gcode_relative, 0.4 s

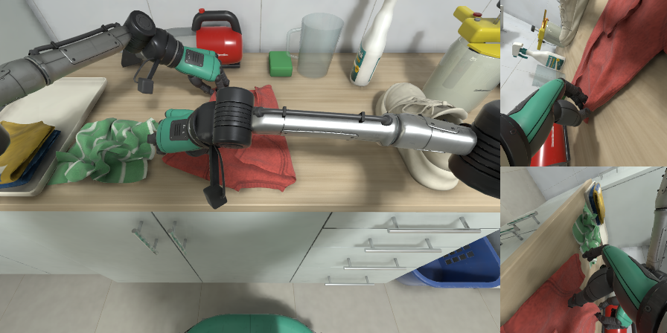R 461 129 917, 53 1 -84, 5 100 5, 93, tips 15 -6 125, 24 102 126, 6 103 126, -10 40 66, -22 39 59. L 675 96 904, 39 -12 -91, 9 99 -9, 0, tips 16 -42 123, 24 -56 125, 7 -55 124, -10 -43 56, -22 -42 51. Base. Head 0 46. Camera 131 0 1292, 60 0 -80, 0 -100 0

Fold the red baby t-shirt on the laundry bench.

T1 G91 G1 X0.8 Y19.6 Z-0.5 A0.0 B-0.9 C-1.0 S74.2
T1 M100 (thumb) 0.3 11.7 0.3
T1 M100 (index) -0.1 -11.4 0.0
T1 M100 (middle) 0.0 -13.5 0.0
T1 M100 (ring) 0.1 0.0 1.4
T2 G91 G1 X0.4 Y0.5 Z1.4 A1.2 B0.5 C-1.2 S0.0
